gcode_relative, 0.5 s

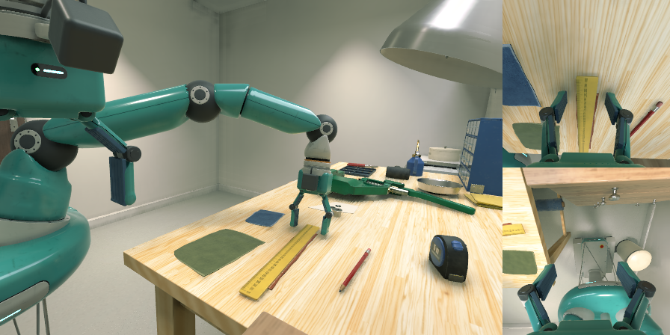R 479 83 985, 0 0 -100, 0 -100 0, 96. L 503 569 818, 1 -16 -99, 100 5 0, 65. Camera 711 20 1068, -56 80 -19, 82 58 3

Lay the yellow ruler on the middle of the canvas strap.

T2 G91 G1 X-2.3 Y-2.8 Z33.9
